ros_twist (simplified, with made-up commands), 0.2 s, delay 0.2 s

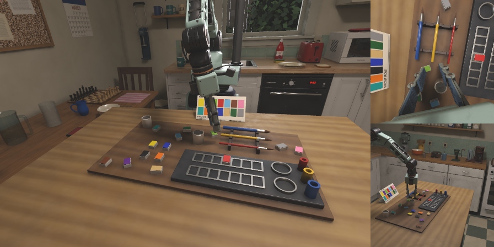R 571 126 79, -9 20 -98, 91 41 0, 42. Base. Camera 1168 230 383, -84 -30 -45, -32 95 -4

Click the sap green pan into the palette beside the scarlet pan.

twist: {linear: {x: -0.006, y: -0.003, z: -0.002}, angular: {x: 0.00, y: 0.00, z: 0.00}}
gripper: {position: 0.042}
cmd_vel: {linear: {x: 0.000, y: 0.000}, angular: {z: 0.00}}
